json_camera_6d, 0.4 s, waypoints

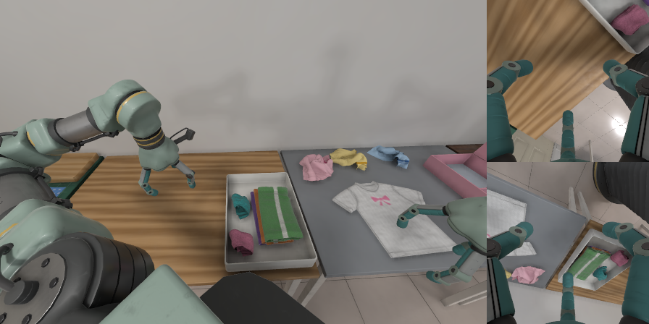R 384 175 371, -5 69 72, -100 -7 -1, 99, tips 0 -58 147, 50 29 146, -50 29 147. L -201 50 524, 3 66 75, 96 20 -21, 100, tips 0 58 146, 50 -29 146, -50 -29 146. Base. Head 37 39. Camera 1440, 0 -77 -63
{"right": {"position": [0.384, 0.175, 0.371], "rotation": [-0.045, 0.720, -0.693, -0.998, -0.068, -0.005], "gripper": 0.099, "thumb": [0.000, -0.058, 0.147], "index": [0.050, 0.029, 0.146], "middle": [-0.050, 0.029, 0.147]}, "left": {"position": [-0.201, 0.050, 0.524], "rotation": [0.295, -0.727, 0.620, 0.955, 0.204, -0.215], "gripper": 0.100, "thumb": [0.000, 0.058, 0.146], "index": [0.050, -0.029, 0.146], "middle": [-0.050, -0.029, 0.146]}, "base": [0.000, 0.000, 0.000], "head": [0.650, 0.682]}

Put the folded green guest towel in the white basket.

{"right": {"position": [0.390, 0.177, 0.368], "rotation": [-0.048, 0.720, -0.693, -0.998, -0.068, -0.002], "gripper": 0.100, "thumb": [0.000, -0.058, 0.147], "index": [0.050, 0.029, 0.146], "middle": [-0.051, 0.029, 0.147]}, "left": {"position": [-0.207, 0.052, 0.522], "rotation": [0.305, -0.726, 0.617, 0.952, 0.213, -0.219], "gripper": 0.101, "thumb": [0.000, 0.058, 0.146], "index": [0.051, -0.029, 0.147], "middle": [-0.051, -0.029, 0.147]}, "base": [0.000, 0.000, 0.000], "head": [0.649, 0.682]}
